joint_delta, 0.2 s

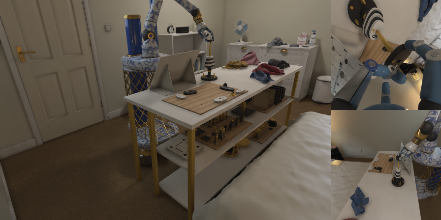R joints -66 14 0 113 -38 46 89, 350 368 1079, 50 2 -87, 87 3 50, 68, tips 0 29 103, 42 24 147, -42 25 147. Torso joints 582. Base. Camera 1458 -1053 1249, -70 59 -40, 66 75 -5

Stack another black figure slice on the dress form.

R500505498506494491507485t500500499i483498498m517498498
